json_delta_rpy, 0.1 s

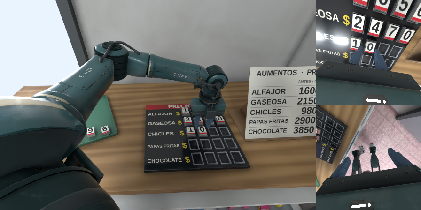R 396 -129 273, 0 0 -100, 0 -100 0, 110. L 517 183 62, 1 -1 -100, 68 -73 1, 36. Base. Head 40 40. Camera 94 54 505, 59 49 -64, 64 -77 0

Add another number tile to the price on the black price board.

{"left": {"position": {"x": -13.7, "y": 16.0, "z": 3.9}, "rotation": {"roll": 0.0, "pitch": 0.0, "yaw": 0.5}, "grip": 0.38}}
